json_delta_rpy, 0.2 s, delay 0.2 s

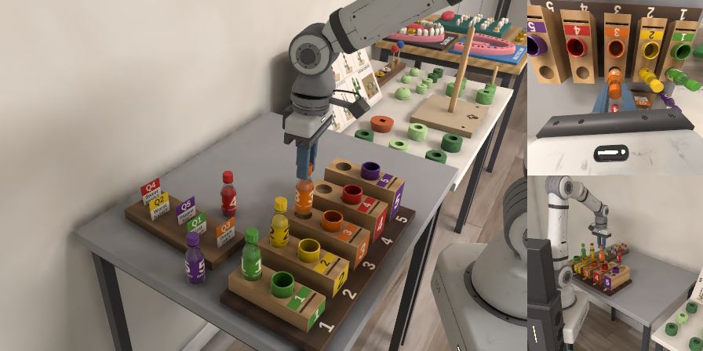R 433 -126 962, 0 0 -100, 39 92 0, 21. Base. Camera 471 610 1417, 5 -84 -54, -100 -6 1

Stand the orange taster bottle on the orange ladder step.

{"arm": {"position": {"x": 0.1, "y": 0.0, "z": -1.5}, "grip": 0.15}}
